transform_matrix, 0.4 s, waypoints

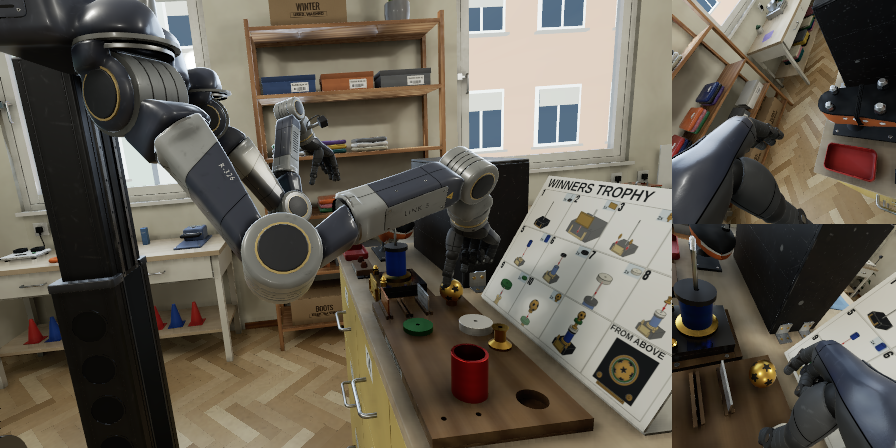R 573 -110 107, -16 16 -97, 71 71 0, 48, tips 15 4 124, 15 89 126, 6 44 74, -10 40 66, -21 39 60. L 375 429 261, 0 0 -100, -72 -69 0, 96, tips 15 12 123, 21 -106 124, 4 -106 125, -13 -107 122, -28 -104 102. Base. Camera 287 -770 361, 9 98 -20, 99 -11 -7
right matrix: -0.689 0.708 -0.156 0.573 0.689 0.706 0.162 -0.110 0.225 0.004 -0.974 0.107; gripper: 0.048; thumb: 0.015 0.004 0.124; index: 0.015 0.089 0.126; middle: 0.006 0.044 0.074; ring: -0.010 0.040 0.066; little: -0.021 0.039 0.060
left matrix: 0.693 -0.721 -0.003 0.375 -0.721 -0.693 -0.004 0.429 0.000 0.005 -1.000 0.261; gripper: 0.096; thumb: 0.015 0.012 0.123; index: 0.021 -0.106 0.124; middle: 0.004 -0.106 0.125; ring: -0.013 -0.107 0.122; little: -0.028 -0.104 0.102
base: 0.000 0.000 0.000

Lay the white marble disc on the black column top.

right matrix: -0.581 0.803 -0.135 0.586 0.781 0.596 0.187 -0.166 0.230 0.003 -0.973 0.070; thumb: 0.015 0.003 0.124; index: 0.015 0.090 0.126; middle: 0.006 0.043 0.074; ring: -0.010 0.040 0.065
left matrix: 0.693 -0.721 -0.004 0.375 -0.721 -0.693 -0.003 0.428 -0.001 0.004 -1.000 0.261
